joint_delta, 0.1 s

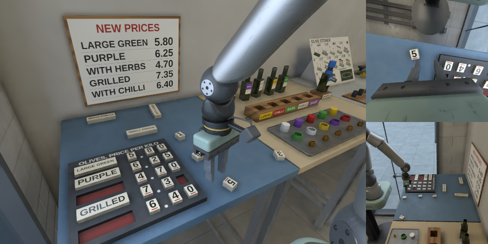R joints 39 9 45 139 -11 41 1, 330 12 59, -11 -2 -99, -22 97 1, 35. Torso joints 475. Base. Camera 53 264 413, 76 -42 -50, -47 -88 2

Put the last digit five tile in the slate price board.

R537495477516483497422500
